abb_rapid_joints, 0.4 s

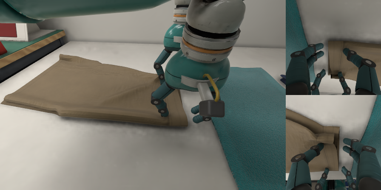R joints 85 28 -76 64 -91 84 -38, 513 -54 830, -14 1 -99, -1 -100 -1, 50, tips 0 -34 145, 12 33 146, -12 33 147. L joints 74 19 -69 99 57 -94 1, 389 -54 832, 16 -1 -99, -1 100 -1, 50, tips 0 34 145, 12 -33 146, -12 -33 146. Torso joints 477. Base. Head 6 40. Camera 193 9 1040, 76 8 -64, 10 -99 0
T_ROB_R: MoveAbsJ [84.6,27.6,-76.5,63.7,-90.6,83.7,-37.5], vmax, fine, tool0;
T_ROB_R: g_MoveTo 49.7;
T_ROB_R: Set_thumb [0.0,-34.0,145.2];
T_ROB_R: Set_index [11.5,32.8,146.4];
T_ROB_R: Set_middle [-11.5,32.8,146.7];
T_ROB_L: MoveAbsJ [73.7,19.1,-69.4,99.1,56.6,-94.1,0.7], vmax, fine, tool0;
T_ROB_L: g_MoveTo 49.8;
T_ROB_L: Set_thumb [0.0,34.1,145.1];
T_ROB_L: Set_index [11.5,-32.9,146.3];
T_ROB_L: Set_middle [-11.5,-32.8,146.1];
Set_torso [477.3];
Set_base [0.0,0.0,0.0];
Set_head [5.8,40.1];

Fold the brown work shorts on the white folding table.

T_ROB_R: MoveAbsJ [84.2,27.4,-76.7,63.6,-90.9,83.2,-37.5], vmax, fine, tool0;
T_ROB_R: g_MoveTo 50.2;
T_ROB_R: Set_thumb [0.0,-34.3,145.3];
T_ROB_R: Set_index [11.5,33.1,146.4];
T_ROB_R: Set_middle [-11.5,33.1,146.7];
T_ROB_L: MoveAbsJ [73.4,19.0,-69.8,98.6,56.2,-93.5,0.4], vmax, fine, tool0;
T_ROB_L: g_MoveTo 50.3;
T_ROB_L: Set_thumb [0.0,34.4,145.2];
T_ROB_L: Set_index [11.5,-33.2,146.3];
T_ROB_L: Set_middle [-11.5,-33.1,146.1];
Set_base [0.1,0.2,0.0];
